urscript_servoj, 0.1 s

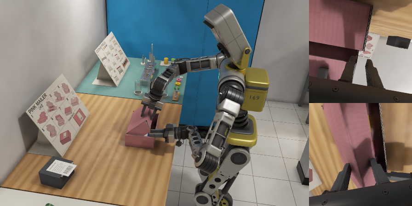R joints 76 -3 -82 81 59 -92 -14, 458 102 157, 29 3 -96, -95 -8 -30, 44. L joints 19 50 -76 125 -53 -76 95, 411 179 107, 99 5 -15, -5 100 4, 24. Torso joints 443. Base. Camera 155 1467 1099, 16 -84 -52, -98 -21 3
servoj([1.3349, -0.0565, -1.4316, 1.4079, 1.0210, -1.6067, -0.2413]) # right
rq_move(153) # right
servoj([0.3293, 0.8698, -1.3259, 2.1820, -0.9316, -1.3325, 1.6577]) # left
rq_move(198) # left
set_torso([0.443])
set_base([0.000, 0.000, 0.0000])

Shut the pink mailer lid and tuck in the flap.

servoj([1.3134, -0.0341, -1.4853, 1.4969, 0.9209, -1.5828, -0.1563]) # right
rq_move(156) # right
servoj([0.3418, 1.0606, -1.2945, 2.3271, -0.7405, -1.2991, 1.5262]) # left
set_base([0.000, 0.000, -0.0001])
